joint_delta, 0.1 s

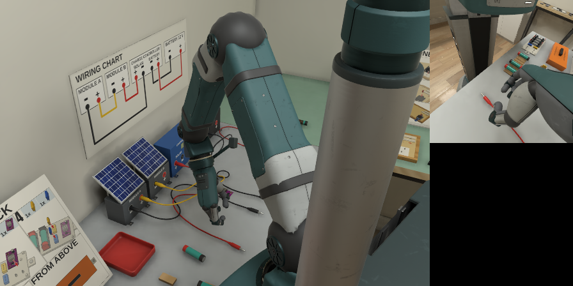R joints 19 39 111 63 -131, 369 -143 101, -23 -40 -89, -53 82 -23, 14, tips 17 26 107, 17 67 108, 6 44 74. Torso joints 686. Base. Camera -156 405 811, 60 -58 -54, -70 -72 0

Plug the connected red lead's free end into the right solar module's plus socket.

R502543510501337501t500499500i500500500m500500499 B500500500
